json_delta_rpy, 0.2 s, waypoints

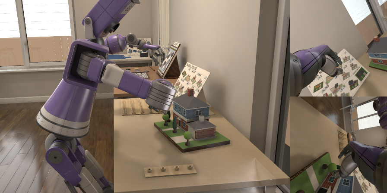R 373 85 101, 53 34 -77, -54 84 0, 31, tips 15 15 124, 15 79 125, 6 43 74, -10 40 66. L 421 413 317, 40 -14 -91, -85 31 -42, 12, tips 14 -33 124, 23 -61 125, 6 -61 125, -10 -40 66. Base. Camera 150 -1354 592, 10 96 -27, 99 -11 -2

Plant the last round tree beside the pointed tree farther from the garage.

{"right": {"position": {"x": 3.6, "y": -60.7, "z": 30.0}, "rotation": {"roll": 0.3, "pitch": 6.0, "yaw": -13.0}, "thumb": {"thumb_x": 0.1, "thumb_y": 0.0, "thumb_z": 0.0}, "index": {"index_x": 0.0, "index_y": -0.8, "index_z": 0.0}, "middle": {"middle_x": 0.0, "middle_y": 0.0, "middle_z": 0.1}, "ring": {"ring_x": 0.0, "ring_y": 0.1, "ring_z": -0.8}}, "left": {"position": {"x": 0.7, "y": 0.0, "z": 0.4}, "thumb": {"thumb_x": 0.1, "thumb_y": 0.2, "thumb_z": 0.0}, "index": {"index_x": 0.0, "index_y": -0.6, "index_z": 0.0}, "middle": {"middle_x": 0.0, "middle_y": 0.6, "middle_z": -0.1}, "ring": {"ring_x": 0.0, "ring_y": -0.1, "ring_z": -0.3}}, "base": {"forward": 0.0, "left": 0.2, "turn_left": 0.0}}
